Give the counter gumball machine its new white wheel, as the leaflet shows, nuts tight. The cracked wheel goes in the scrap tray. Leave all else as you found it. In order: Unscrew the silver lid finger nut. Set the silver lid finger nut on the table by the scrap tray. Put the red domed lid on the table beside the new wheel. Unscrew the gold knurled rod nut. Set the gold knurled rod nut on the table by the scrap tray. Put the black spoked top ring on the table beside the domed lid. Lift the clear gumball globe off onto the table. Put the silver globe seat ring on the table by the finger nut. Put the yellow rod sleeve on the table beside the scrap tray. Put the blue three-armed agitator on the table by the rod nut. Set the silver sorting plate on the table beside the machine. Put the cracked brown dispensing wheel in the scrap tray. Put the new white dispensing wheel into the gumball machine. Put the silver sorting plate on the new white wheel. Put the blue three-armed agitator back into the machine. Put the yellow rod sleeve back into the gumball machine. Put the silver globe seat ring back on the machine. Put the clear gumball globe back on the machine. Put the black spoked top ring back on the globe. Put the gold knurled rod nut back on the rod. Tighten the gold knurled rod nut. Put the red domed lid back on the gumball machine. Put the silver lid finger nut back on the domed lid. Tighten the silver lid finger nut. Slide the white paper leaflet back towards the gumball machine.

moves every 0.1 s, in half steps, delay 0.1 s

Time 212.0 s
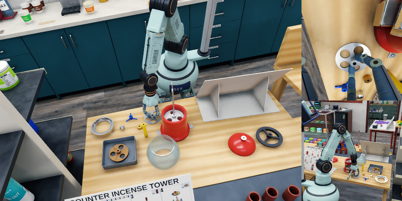C545 R474728452496599488469488406089t500381621i516509648m483509648e503589488

Rm506498498
hold
hold
R500480500
R500454500500502500500
R500428500500506500500
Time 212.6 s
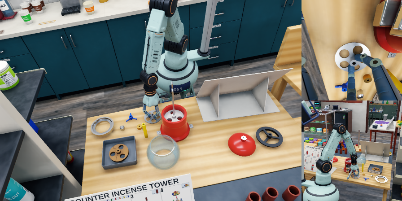C545 R474726452496599488469488406088t500381621i516508648m483508648e505586491

R501410499500510500500
R503400497500514500500
R503398497503516500500
R504396496503516500500
R507396493500516500500
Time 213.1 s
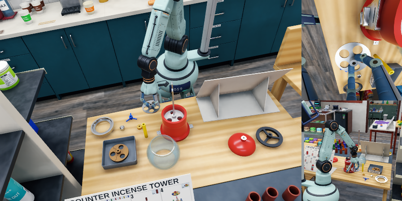C545 R475700452495599489458488410088t500381621i516507648m483508648e516577510

R512396490500516500500
R515396487500518500500
R517398485500518500500
R519400482501516499500
R523400478501516499500
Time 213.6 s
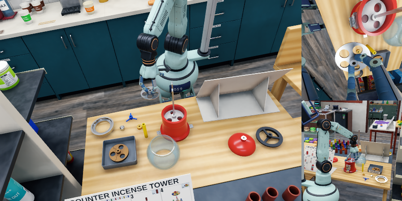C545 R479672449493599489445487418088t500381621i516507648m483508648e524574524

R529404475500516500500
R536406471500516500500
R541410465500516500500
R548420458501516499500
R559432452501516499500
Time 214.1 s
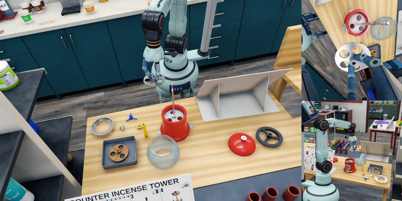C545 R487648442491599491434487426088t500381621i516507648m483508648e525574527

R568450446500516500500
R569472444500516500500
R558494453500512500500
R539508468499508499500
R519508485
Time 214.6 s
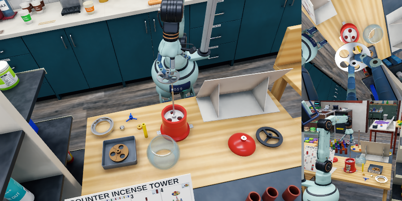C545 R504637429490599493424488436088t500381621i516507648m483508648e521575519

hold
hold
R500500500
hold
hold
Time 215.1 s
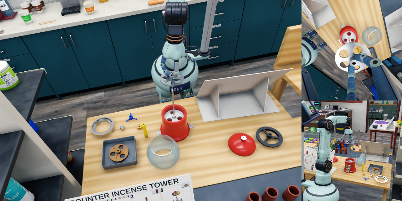C545 R506638427490599492423488438088t500381621i516507648m483508648e521575518

R499508499503500497500
R496518496505500494500
R496522496
R499520499
R500518500
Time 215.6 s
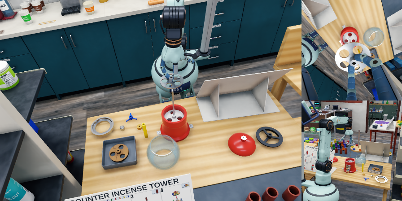C545 R506641426493600495422491437088t500381621i516507648m483508648e521576515

R500518500
R500510500
hold
hold
R500524500
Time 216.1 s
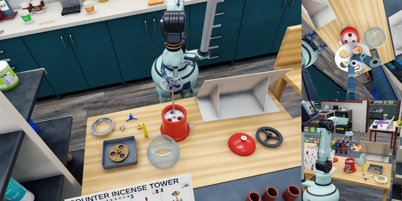C545 R506645426493600495422491437088t500381621i516507648m483508648e521576515

R500548500
R500558500
R500558500499500504500
R501550501489500514500
R502542504480500525500
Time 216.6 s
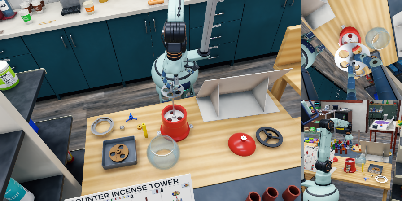C545 R506656426492600495422490438087t500381621i516507648m483508648e521576514

R503536506475500529500
R504536504477500528500
R504542501479500522500
R501548501486498515500
R501570501492498509500
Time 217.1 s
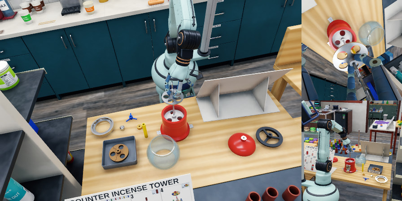C545 R506667426470592476428461443087t500381621i516506648m483507648e521575520

R501592501497500503500
R500602500
R500596500
R499572501
R500546503
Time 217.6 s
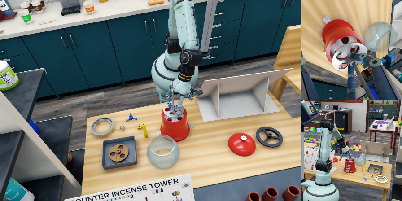C545 R506691426466590473430457444087t500381621i516506648m483507648e522578508

R501528501
R500520500
hold
hold
R500502500
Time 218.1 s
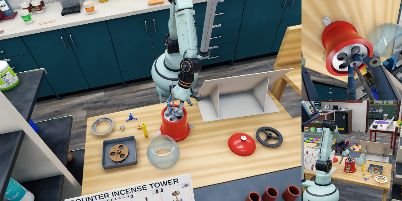C545 R506699426466590473430457444087t500381621i516507648m483508648e522579503

hold
Rt500503504i503502500m496502500
Rt500499499m497502499
Rt500499499i503501499m497502499
Rt500499499i503502499m497502500
Rt500501501i503503500m498502500
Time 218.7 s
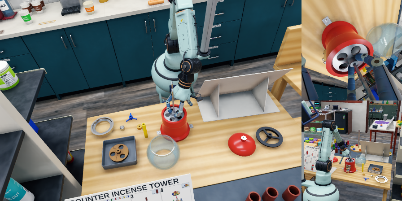C545 R506699426466590473430457444092t500381621i519508647m480510647e522580503

hold
Ri501502500
Rt500499499
Rt500498498i500501499m500501499
Rt500499499
Rt500500501
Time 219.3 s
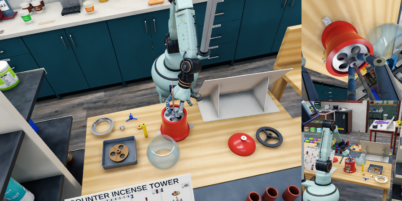C545 R506699426466590473430457444095t500381621i521511647m479511647e522580503

Rt500501501
hold
R500496500t500498498
R503478503501500499500
R507458507
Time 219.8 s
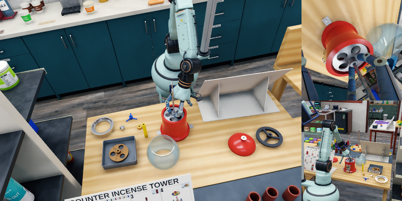C545 R506699426466590473430457444095t500382621i521512646m479512646e522579503

R520452516501500499500t500500501
R535458530501500499500
R545462540
R548466542501500499500t500500499
R528476540503500497500t500501500
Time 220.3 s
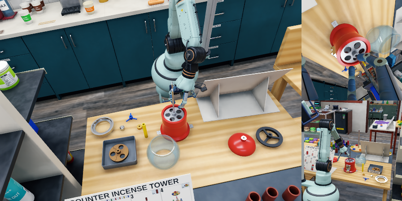C545 R513687432467591474429458443094t500384623i521512646m479512646e522576515

R498488537504500496500t500501500
R460500534505500494500t500501500
R430510533507500493500t500498498
R412520529507500493500t500498499
R406526524507500493500t500498499
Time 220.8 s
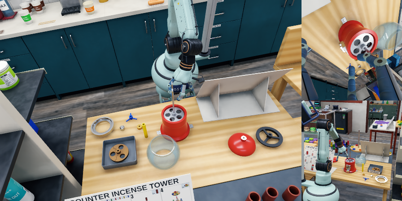C545 R509685443472593477428463441089t500391629i521512646m479512646e520574525

R404532520507500493500t500498498
R403536516507498493500t500495495
R403538516507498493500t500496496
R401542514507500493500t500498498
R406544513505500494500t500498498
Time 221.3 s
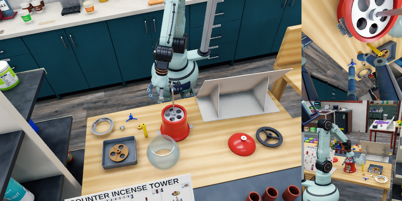C545 R483694448480596482426473439094t500384624i521512646m479512646e521575518

R407548511507498496500
R407550511508498494500t500498498
R410552511507500493500
R411554510507500493500
R417554510505500494500
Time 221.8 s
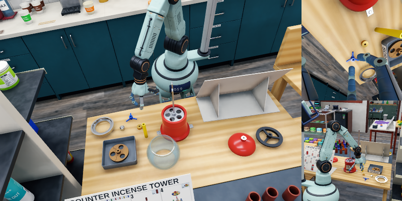C545 R455708452487599489424483437095t500382621i521512646m479512646e503583497

R438546507504500496500
R459534505504498498500
R482518502
R494506500
hold
